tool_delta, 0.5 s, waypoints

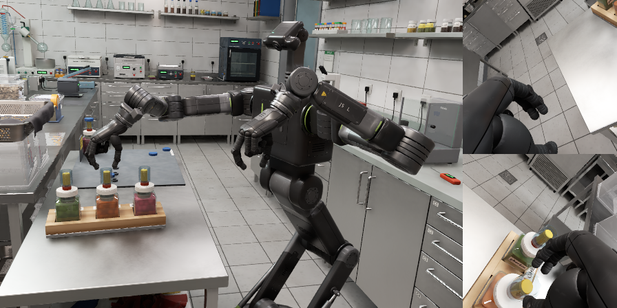R -365 379 1204, -1 100 0, -95 -1 -31, 37, tips 15 21 124, 24 73 125, 6 73 125, -10 41 66, -22 40 59. L 66 283 965, 0 100 -1, 95 0 32, 37, tips 15 -21 125, 24 -73 125, 7 -73 125, -10 -40 66, -21 -39 59. Base. Camera 585, 1 26 96, 100 -5 0

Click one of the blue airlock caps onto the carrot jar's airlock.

R500500460500500500501t500500500i500500500m500500500r500500499l501499500 L500500500500500500501t500500500m500500499r500500500l501500500 B500500500
